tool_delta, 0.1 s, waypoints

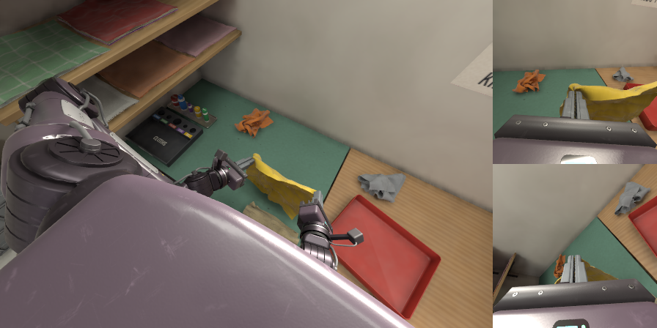R 211 548 213, 33 38 86, 50 71 -50, 2. L 11 578 352, 68 38 63, 68 -1 -73, 2. Base. Head 35 59. Camera 834, 0 86 51, 100 0 0

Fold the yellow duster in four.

R499505513496498500502 L496498513501496499501 B500500500
